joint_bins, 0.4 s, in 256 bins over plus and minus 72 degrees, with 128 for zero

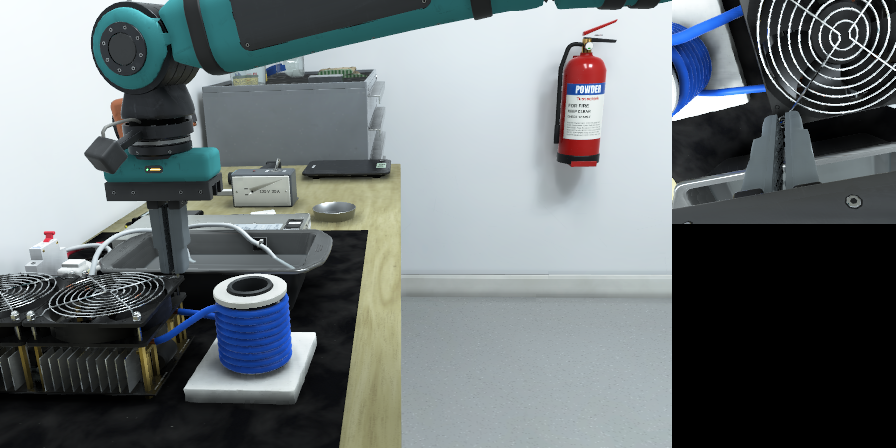R joints -36 29 71 0 79 81, 771 525 105, 0 1 -100, 70 71 0, 4. Camera 180 766 328, 75 -59 -29, -63 -78 -4

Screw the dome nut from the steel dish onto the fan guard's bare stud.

128 128 128 128 129 210 1
